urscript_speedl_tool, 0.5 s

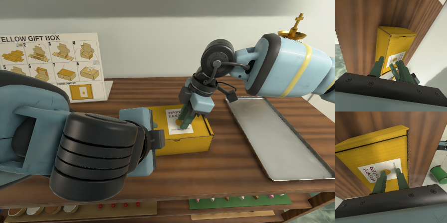R 49 323 321, -30 95 0, 11 3 -99, 27. L -35 281 226, 18 72 67, -8 -67 74, 40. Base. Head -8 41. Camera 428, 0 66 75, 100 0 0

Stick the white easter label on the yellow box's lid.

speedl(in_tool([0.108, 0.072, -0.166, -0.01, -0.01, 0.01]), a=5) # right
rq_move(139) # right
speedl(in_tool([0.146, 0.031, -0.075, 0.00, 0.00, 0.00]), a=5) # left
rq_move(162) # left
set_base([0.000, 0.000, 0.000])
set_head([0.00, 0.00])
